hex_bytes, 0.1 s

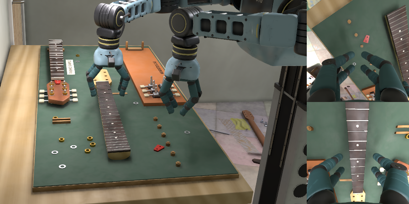R -104 494 1205, 0 100 0, -98 0 -20, 67, tips 19 -42 131, 19 42 131, -19 42 131, -19 -42 131. L 96 449 1011, 0 100 0, -96 0 27, 14, tips 19 15 131, 19 -15 131, -19 -15 131, -19 15 131. Base. Camera 574, 3 40 92, 100 -7 0

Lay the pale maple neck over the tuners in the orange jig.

7FA7F985780280C800659800800800800800800800800800800800800800800800800800800E00800800800800800800800800800800800800800800800
